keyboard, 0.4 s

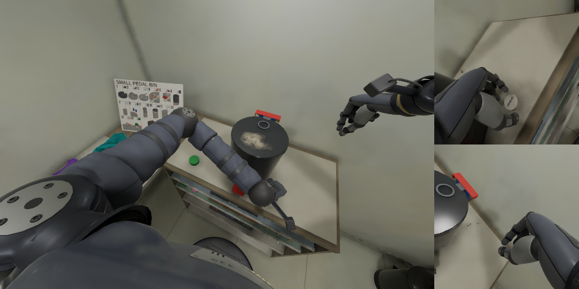R 354 289 292, 0 100 -1, 13 1 99, 0, tips 15 38 125, 16 56 125, 7 44 74, -10 40 66, -22 39 59. L 221 605 199, 0 100 0, -84 0 -54, 30, tips 15 -16 124, 15 -77 125, 6 -43 75, -10 -40 66, -22 -39 59. Base. Camera 640, 0 77 63, 100 0 0

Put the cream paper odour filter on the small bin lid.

L> f5 x1 thumb 0 -2 0 index 0 2 0
